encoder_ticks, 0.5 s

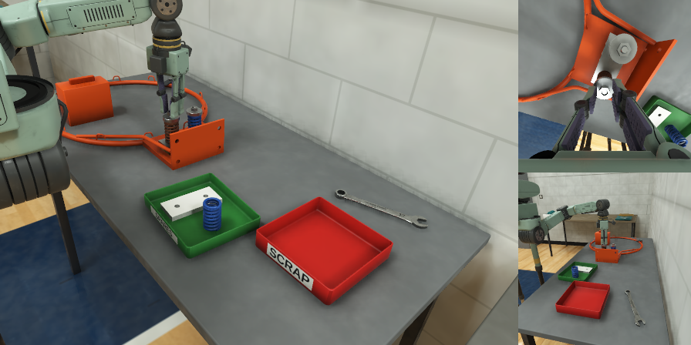R joints -88 103 76 108 73 99 -46, 612 241 133, 0 0 -100, 39 -92 0, 25. Torso joints 608. Base. Camera 150 -565 536, 59 60 -54, 74 -67 7
1047,3217,2915,3276,2882,3173,1527,25,608,0,0,2048

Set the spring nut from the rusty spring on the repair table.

1047,3217,2914,3277,2883,3175,2282,25,608,0,0,2048
